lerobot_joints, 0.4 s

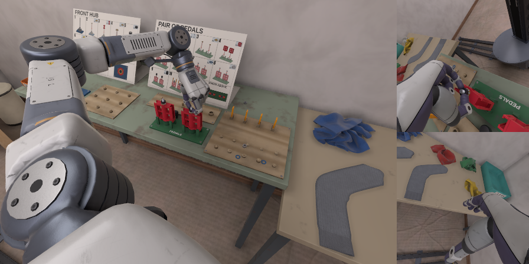R joints 63 101 -42 120 -90 72 -156, 425 -441 254, 0 0 -100, 100 0 0, 96, tips 15 -12 123, 21 106 124, 4 106 125, -13 107 122, -28 104 102. L joints 106 80 -113 84 130 -87 -97, 440 454 106, 1 1 -100, 13 99 1, 5, tips 18 -33 106, 18 -60 108, 7 -45 63, -10 -42 56, -22 -42 51. Torso joints 678. Base. Head 47 46. Camera 104 59 535, 47 51 -72, 74 -68 0
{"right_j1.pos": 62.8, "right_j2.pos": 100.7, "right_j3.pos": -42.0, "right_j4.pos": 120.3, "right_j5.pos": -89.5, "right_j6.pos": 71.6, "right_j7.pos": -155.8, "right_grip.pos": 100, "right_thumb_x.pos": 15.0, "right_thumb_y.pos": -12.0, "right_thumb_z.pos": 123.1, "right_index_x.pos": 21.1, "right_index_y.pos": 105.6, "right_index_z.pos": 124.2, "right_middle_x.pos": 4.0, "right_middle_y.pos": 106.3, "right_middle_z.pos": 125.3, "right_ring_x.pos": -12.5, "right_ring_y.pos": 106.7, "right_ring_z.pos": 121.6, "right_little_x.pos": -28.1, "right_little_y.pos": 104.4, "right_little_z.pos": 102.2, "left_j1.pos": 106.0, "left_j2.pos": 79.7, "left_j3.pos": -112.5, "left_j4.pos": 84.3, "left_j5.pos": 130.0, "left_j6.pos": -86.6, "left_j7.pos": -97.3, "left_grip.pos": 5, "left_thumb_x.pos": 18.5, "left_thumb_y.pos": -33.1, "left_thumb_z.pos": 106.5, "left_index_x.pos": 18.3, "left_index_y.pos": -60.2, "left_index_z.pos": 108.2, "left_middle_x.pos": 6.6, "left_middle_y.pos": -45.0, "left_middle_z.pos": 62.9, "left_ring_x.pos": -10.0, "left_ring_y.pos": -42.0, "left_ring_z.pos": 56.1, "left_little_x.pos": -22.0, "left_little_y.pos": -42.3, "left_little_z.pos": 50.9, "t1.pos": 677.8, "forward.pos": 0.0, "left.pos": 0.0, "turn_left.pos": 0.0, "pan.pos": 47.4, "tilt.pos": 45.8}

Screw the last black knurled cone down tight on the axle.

{"right_j1.pos": 62.8, "right_j2.pos": 100.4, "right_j3.pos": -41.6, "right_j4.pos": 120.3, "right_j5.pos": -89.5, "right_j6.pos": 72.1, "right_j7.pos": -155.7, "right_grip.pos": 100, "right_thumb_x.pos": 14.9, "right_thumb_y.pos": -12.0, "right_thumb_z.pos": 123.1, "right_index_x.pos": 21.1, "right_index_y.pos": 105.6, "right_index_z.pos": 124.3, "right_middle_x.pos": 3.9, "right_middle_y.pos": 106.3, "right_middle_z.pos": 125.3, "right_ring_x.pos": -12.6, "right_ring_y.pos": 106.7, "right_ring_z.pos": 121.6, "right_little_x.pos": -28.2, "right_little_y.pos": 104.3, "right_little_z.pos": 102.2, "left_j1.pos": 106.0, "left_j2.pos": 66.0, "left_j3.pos": -117.0, "left_j4.pos": 78.0, "left_j5.pos": 123.4, "left_j6.pos": -107.5, "left_j7.pos": -138.1, "left_grip.pos": 0, "left_thumb_x.pos": 20.9, "left_thumb_y.pos": -57.1, "left_thumb_z.pos": 90.9, "left_index_x.pos": 23.2, "left_index_y.pos": -36.7, "left_index_z.pos": 91.3, "left_middle_x.pos": 6.6, "left_middle_y.pos": -45.0, "left_middle_z.pos": 62.8, "left_ring_x.pos": -10.5, "left_ring_y.pos": -41.5, "left_ring_z.pos": 56.8, "left_little_x.pos": -21.6, "left_little_y.pos": -42.3, "left_little_z.pos": 50.8, "t1.pos": 676.4, "forward.pos": 0.0, "left.pos": 0.1, "turn_left.pos": 0.0, "pan.pos": 47.4, "tilt.pos": 45.8}
